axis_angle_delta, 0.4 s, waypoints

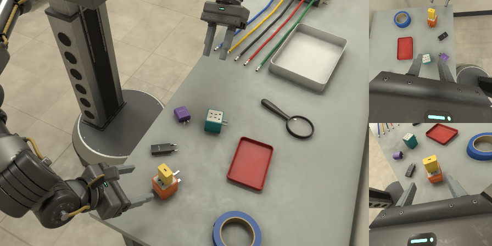R 490 -535 90, 36 72 -59, 88 -48 -5, 76. L 518 -183 231, 8 -65 -76, -96 16 -24, 39. Camera 716 -795 740, -25 57 -78, 89 45 3

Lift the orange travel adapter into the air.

right position: 1.5 -0.2 -1.5; rotation: 0.35 -0.63 0.69 7.3
left position: 0.0 -0.9 0.0; rotation: -0.47 0.25 0.85 8.1
